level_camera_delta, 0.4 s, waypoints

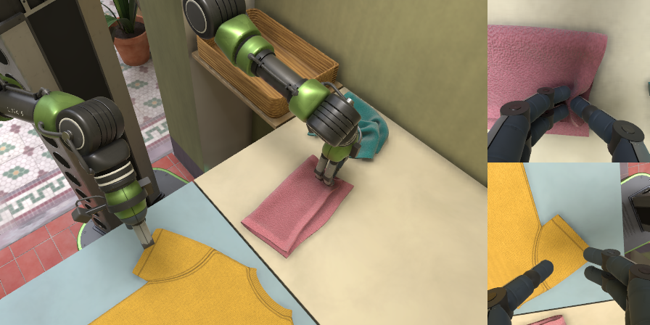R -195 663 346, 0 100 0, -53 0 85, 33, tips 0 -26 145, 12 24 147, -12 24 146. L 199 751 534, -6 100 -5, 70 8 71, 0, tips 0 10 147, 12 -7 148, -12 -6 148. Base. Camera 776, 0 79 61, 100 0 0

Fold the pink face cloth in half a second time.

R500500500500500500499t500500500i500500500m500500500 L507492492500503500500t500482492i500514494m500514493 B500500500
